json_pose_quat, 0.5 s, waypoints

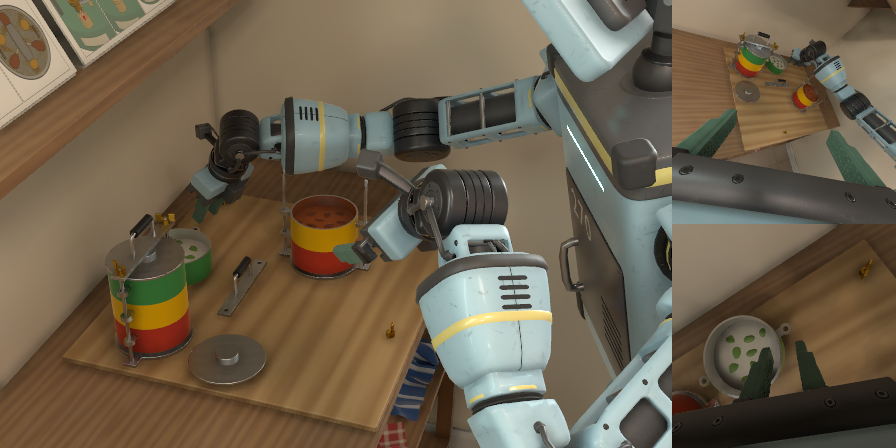R 643 -509 112, 35 -31 -88, -66 -75 0, 28. L 390 71 439, 33 -77 -55, -71 -59 38, 110. Base. Camera 505 1104 1074, -5 -85 -53, -100 6 0
{"right": {"position": [0.643, -0.509, 0.112], "rotation": [0.087, 0.908, -0.345, 0.223], "gripper": 0.028}, "left": {"position": [0.390, 0.071, 0.439], "rotation": [0.346, 0.830, -0.295, 0.324], "gripper": 0.110}, "base": [0.000, 0.000, 0.000]}

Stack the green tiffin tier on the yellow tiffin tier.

{"right": {"position": [0.647, -0.497, 0.097], "rotation": [0.102, 0.886, -0.395, 0.219]}, "left": {"position": [0.390, 0.071, 0.438]}}
